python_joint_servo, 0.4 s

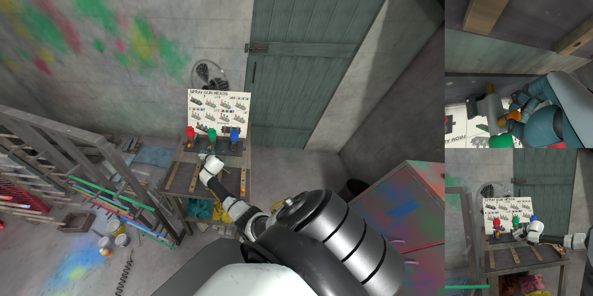R joints 14 9 69 -27 -26 -93, 588 -408 891, 69 -72 -1, 46 45 -77, 4, tips 19 38 124, 24 61 126, 6 52 123, -10 43 56, -22 42 51. Torso joints 433. Base. Head -40 45. Camera 54 -55 1538, 54 -45 -71, -64 -77 0
arm.servo_j([0.238, 0.158, 1.208, -0.467, -0.461, -1.616])
arm.gripper.move(0.004)
arm.move_thumb(0.019, 0.038, 0.124)
arm.move_index(0.024, 0.061, 0.126)
arm.move_middle(0.006, 0.052, 0.123)
arm.move_ring(-0.010, 0.043, 0.056)
arm.move_little(-0.022, 0.042, 0.051)
torso.move(0.433)
base.move(0.000, 0.000, 0.000)
head.move(-0.693, 0.790)

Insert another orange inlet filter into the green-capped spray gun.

arm.servo_j([0.240, 0.159, 1.204, -0.468, -0.460, -1.614])
arm.gripper.move(0.013)
arm.move_thumb(0.019, 0.033, 0.124)
arm.move_index(0.023, 0.066, 0.126)
arm.move_middle(0.005, 0.056, 0.123)
arm.move_little(-0.021, 0.041, 0.052)
